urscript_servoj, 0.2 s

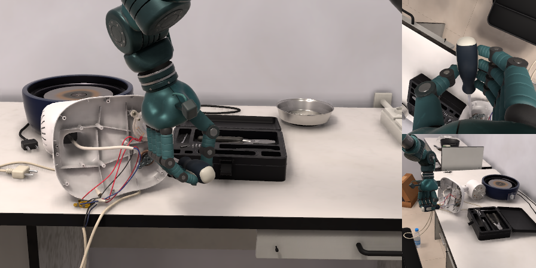R joints -56 43 91 25 62 -80, 396 407 119, 0 -36 -93, -42 85 -33, 24, tips 0 -23 145, 35 18 146, 12 19 146, -12 18 146, -35 16 146. Camera -571 403 510, 94 -1 -33, 0 -100 2
servoj([-0.9801, 0.7489, 1.5807, 0.4406, 1.0759, -1.3895])
rq_move(207)
set_thumb([0.000, -0.023, 0.145])
set_index([0.035, 0.018, 0.146])
set_middle([0.012, 0.019, 0.146])
set_ring([-0.012, 0.018, 0.146])
set_little([-0.035, 0.016, 0.146])

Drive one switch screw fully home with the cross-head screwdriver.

servoj([-0.9796, 0.7500, 1.5784, 0.4427, 1.0757, -1.3912])
rq_move(236)
set_thumb([0.000, 0.004, 0.133])
set_index([0.035, 0.006, 0.142])
set_middle([0.012, 0.005, 0.140])
set_ring([-0.012, 0.007, 0.142])
set_little([-0.035, 0.006, 0.143])
